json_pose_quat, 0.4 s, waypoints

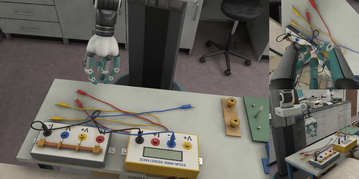R 562 -8 163, 43 1 -90, 10 99 6, 28, tips 0 -26 146, 25 -9 147, 11 15 147, 12 -17 93, -18 -6 146. Base. Camera 1047 287 739, -63 -22 -75, -34 94 1
{"arm": {"position": [0.562, -0.008, 0.163], "rotation": [0.219, 0.058, 0.974, 0.019], "gripper": 0.028, "thumb": [0.000, -0.026, 0.146], "index": [0.025, -0.009, 0.147], "middle": [0.011, 0.015, 0.147], "ring": [0.012, -0.017, 0.093], "little": [-0.018, -0.006, 0.146]}, "base": [0.000, 0.000, 0.000]}

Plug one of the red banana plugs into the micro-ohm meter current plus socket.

{"arm": {"position": [0.539, -0.076, 0.137], "rotation": [0.074, -0.079, 0.987, -0.121], "index": [0.026, -0.009, 0.147], "little": [-0.017, -0.006, 0.146]}}
